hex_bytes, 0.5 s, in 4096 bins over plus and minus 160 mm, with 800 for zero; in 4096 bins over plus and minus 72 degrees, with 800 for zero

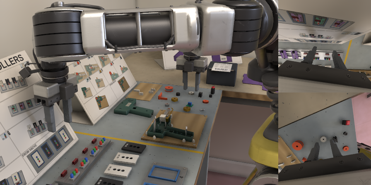R 203 461 1246, 3 100 0, 90 -2 -44, 36. L -212 395 802, 0 100 0, 49 0 87, 52. Base. Camera 495, 0 36 93, 100 1 0

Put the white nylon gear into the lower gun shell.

81F7F38488147F4803ACF80080080080080080085D800800800
